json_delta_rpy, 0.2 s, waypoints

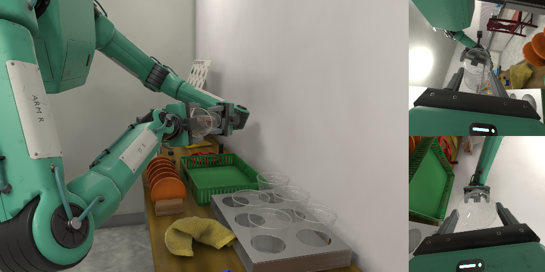R 426 106 268, 56 82 -11, -7 17 98, 86. L 476 176 260, -58 -81 11, -6 -9 -99, 59. Base. Camera 347 -817 452, 11 97 -23, 99 -11 0

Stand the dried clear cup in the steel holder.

{"right": {"position": {"x": -0.2, "y": -0.7, "z": 0.0}, "rotation": {"roll": 0.3, "pitch": 0.0, "yaw": 0.0}, "grip": 0.76}, "left": {"position": {"x": 0.0, "y": 0.1, "z": 0.1}, "rotation": {"roll": 0.3, "pitch": -0.7, "yaw": 0.2}, "grip": 0.75}, "base": {"forward": 0.3, "left": 0.1, "turn_left": 0.0}}
